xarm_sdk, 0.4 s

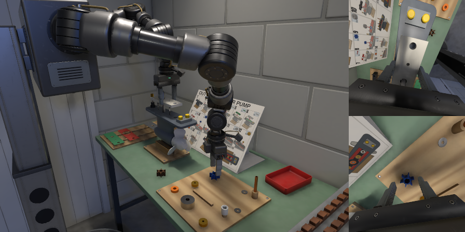R 488 -355 45, 0 0 -100, -41 -91 0, 58. L 450 -70 268, 0 0 -100, -100 -3 0, 58. Base. Camera -77 -959 560, 50 80 -34, 84 -54 -3
right.set_servo_cartesian([487.6, -354.5, 45.2, 179.8, -0.2, -23.9])
right.set_gripper_position(447)
left.set_servo_cartesian([449.7, -70.0, 268.0, 179.9, 0.2, -88.3])
left.set_gripper_position(446)
base.move(0.0, 0.0, 0.0)

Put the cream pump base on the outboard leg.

right.set_servo_cartesian([487.5, -354.5, 45.3, 179.8, -0.2, -23.9])
left.set_servo_cartesian([449.8, -69.9, 257.6, 179.9, 0.2, -88.4])
left.set_gripper_position(371)
